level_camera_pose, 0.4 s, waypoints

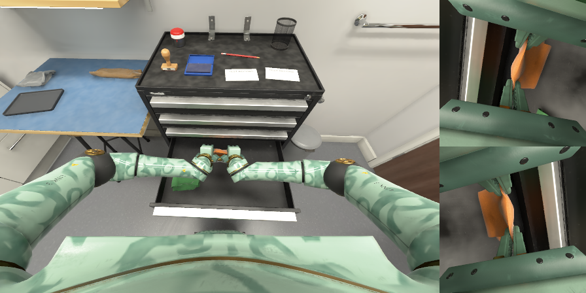R 46 627 358, -12 66 74, 3 -74 67, 5. L -39 625 361, 17 66 73, -3 75 -67, 4. Base. Head 0 58. Camera 1303, 0 85 53, 100 0 0
R512657340488566574503426567005 L490656340517566573497575433004 B500500500 E500500

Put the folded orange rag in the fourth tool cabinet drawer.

R512663336488572569503431572007 L490663336517571568497569428000
